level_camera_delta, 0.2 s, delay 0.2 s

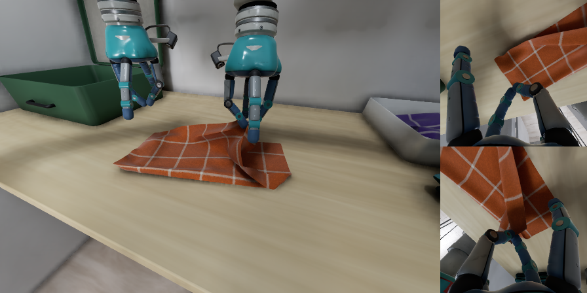R 50 122 256, -1 98 -20, 100 0 -8, 0, tips 0 -6 122, 75 0 122, 0 2 123, -76 0 122. L -157 106 329, 0 100 0, 100 0 8, 0, tips 0 7 122, 86 0 117, 0 -3 122, -86 0 116. Base. Head 4 34. Camera 1014, 0 56 83, 100 0 0

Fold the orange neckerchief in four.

R506504507501501500501t500525480i501500500m500466464r500500500 L500500500t500498498i499500500m500504498r500500500
